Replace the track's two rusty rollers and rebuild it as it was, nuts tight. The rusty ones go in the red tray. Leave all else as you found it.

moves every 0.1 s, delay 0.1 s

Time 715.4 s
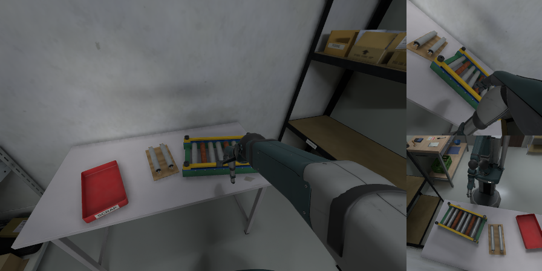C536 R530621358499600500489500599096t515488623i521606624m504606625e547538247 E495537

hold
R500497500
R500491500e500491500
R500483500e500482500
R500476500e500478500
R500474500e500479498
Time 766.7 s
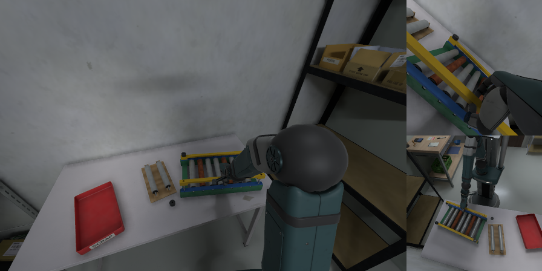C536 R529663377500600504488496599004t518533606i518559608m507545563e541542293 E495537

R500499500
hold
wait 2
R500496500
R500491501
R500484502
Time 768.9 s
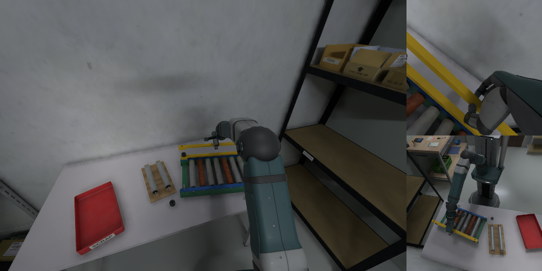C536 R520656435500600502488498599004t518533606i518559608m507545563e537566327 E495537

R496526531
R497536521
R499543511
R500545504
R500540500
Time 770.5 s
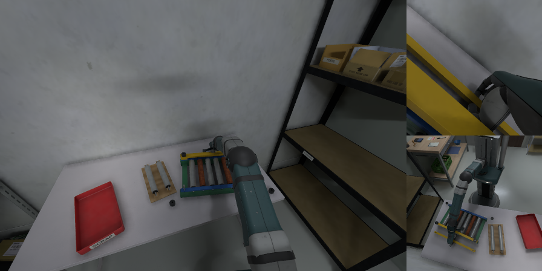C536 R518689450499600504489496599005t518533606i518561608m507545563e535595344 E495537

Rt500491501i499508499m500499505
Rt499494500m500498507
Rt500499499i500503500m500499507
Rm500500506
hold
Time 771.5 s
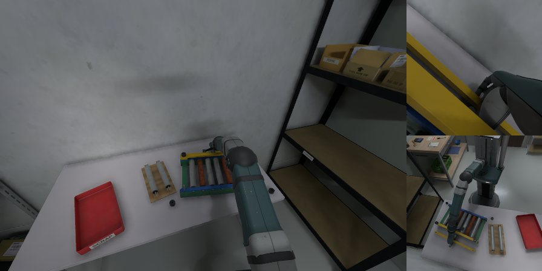C536 R518689450499600503489497599015t518526606i517568607m506543574e535595343 E495537

R500495500t500499500
R500487500t499500500
R500475500
R500465500
R500460496m501500500
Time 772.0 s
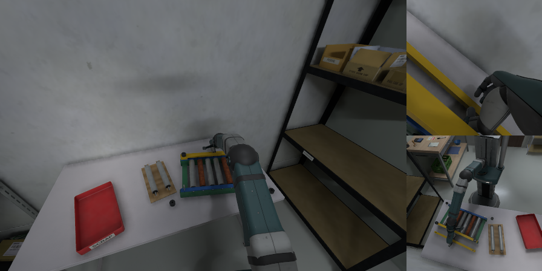C536 R518682450499600503489497599015t517526606i517568607m506543575e535592342 E495537

R501463489
R501473475499499500500
R502485462
R502493453499499500500
R502497449499499500500
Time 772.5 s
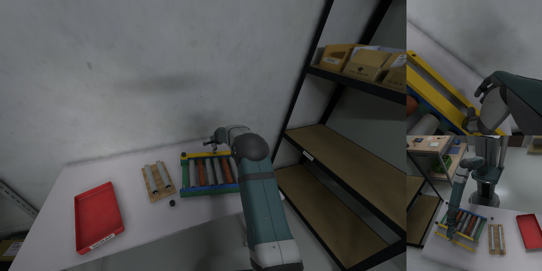C536 R519668438499600503488497599015t517526606i517568607m507543575e536575334 E495537

R502498447
R503498447498499499500
R503499446498498499500
R502499447
R502499447
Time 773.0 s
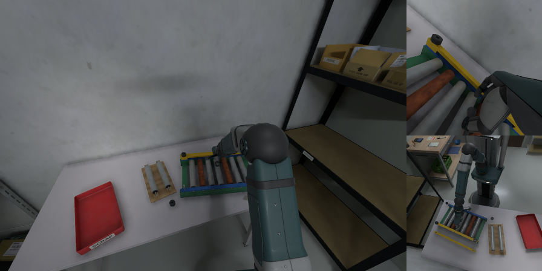C536 R521667410500600502486498599015t517526606i517568607m507543575e537557318 E495537

R502498447498499500500
R502498447
R502499450499498500500
R502505459
R501511470498499500500
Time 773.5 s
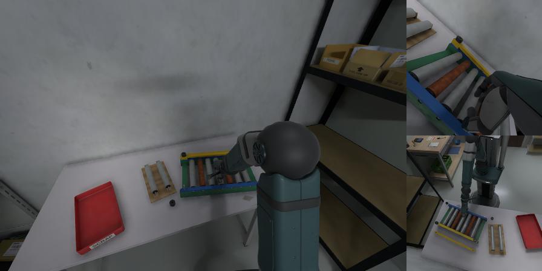C536 R523667383501600502484499599015t517526606i517568607m507543575e539546302 E495537

R500515484
R500514494
R500509498
R500503500500500500500
R500500500
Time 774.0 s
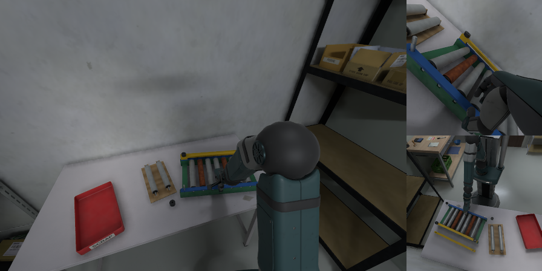C536 R523673376501600500483500599015t517526606i517568607m507543575e539546301 E495537

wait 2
R500503500
R500507501
R500510501
R500511500
R500511500
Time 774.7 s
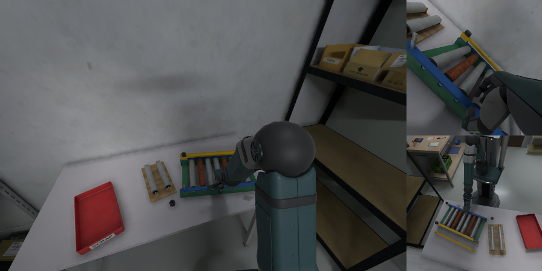C536 R523675376501600500483500599015t517526606i517568607m507543575e538547304 E495537

R500509500
R500505500
hold
hold
Rt501505500i500495500
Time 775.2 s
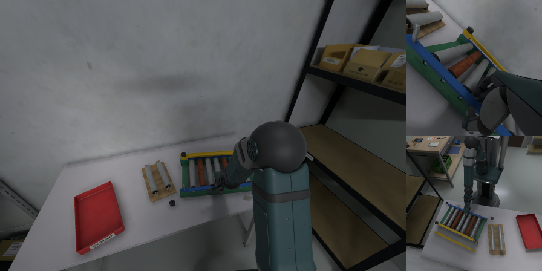C536 R523679376501600500483500599015t517526606i517568607m507543575e538549307 E495537

hold
Ri501495500
Ri500495500
Rt500501500i500495500
Rt500499500i499500500
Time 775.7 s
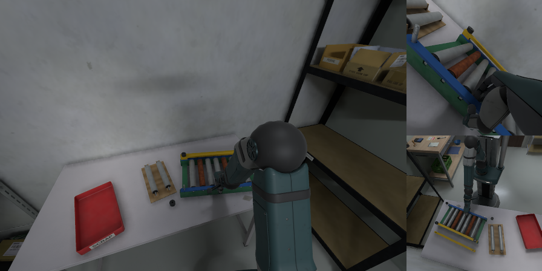C536 R523679376501600500483500599007t518531606i518562608m507543575e538549307 E495537

Rt500504497i501495497m500500498
Rt501511495i502489494m500500497
Rt502516492i503485491m500500497
Rm500500497
Rt501517492i502483491m500500497
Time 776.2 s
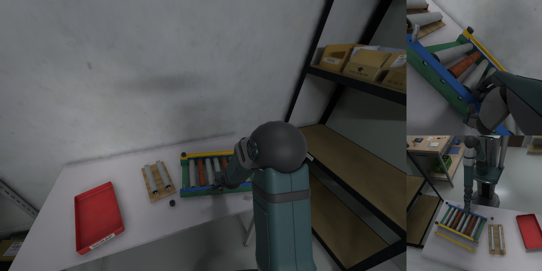C536 R523679376501600500483500599005t519532606i520561607m507543572e538549307 E495537

R500499500i501483490m500500497
R500496500t500517491m500500497
R500491500m500500497
R500490500
Rm500500497
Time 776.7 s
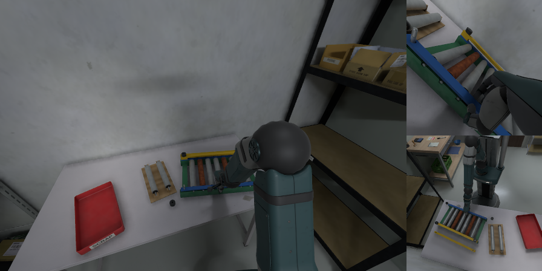C536 R523676377501600500483500599005t518532607i518560608m507543567e538548305 E495537

R501498500
hold
Rm500501498
R501497500
R501493500
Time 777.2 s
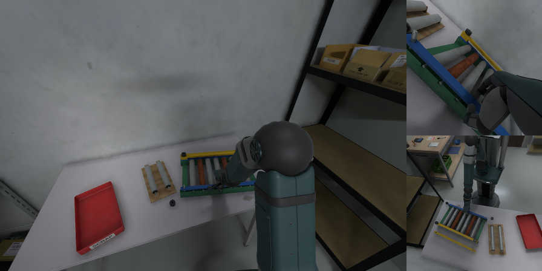C536 R523675376501600500483500599005t518532607i518560608m507544563e538547304 E495537

R501489500
R501488500
R501490500
hold
hold
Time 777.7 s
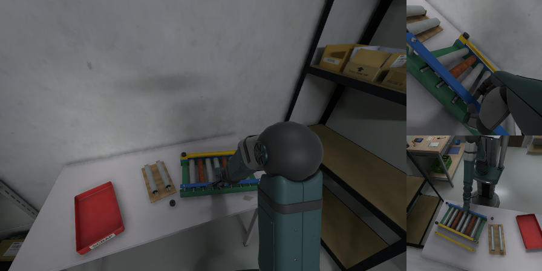C536 R523671376501600500483500599006t518532607i518560608m507544563e539545300 E495537

hold
R500495500
R500490500
R500487500
R500488500
R501488500
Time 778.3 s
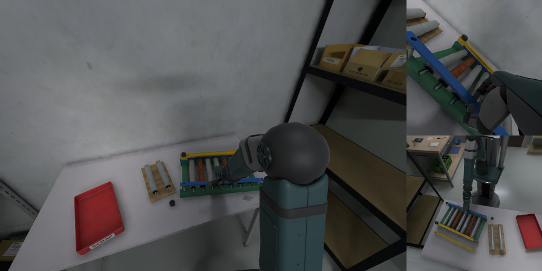C536 R523667376501600500483500599006t518532607i518560608m507544563e539544297 E495537

R501489500
R500493500
R500497500
hold
hold
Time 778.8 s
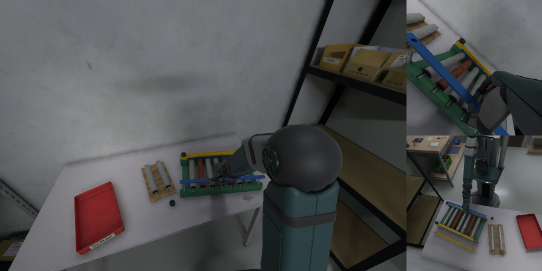C536 R523663376501600500483500599006t518532607i518560608m507544563e540542293 E495537

R500498498
R499497494
R497498485499499500500
R495500477498498500500
R493504468498498500500
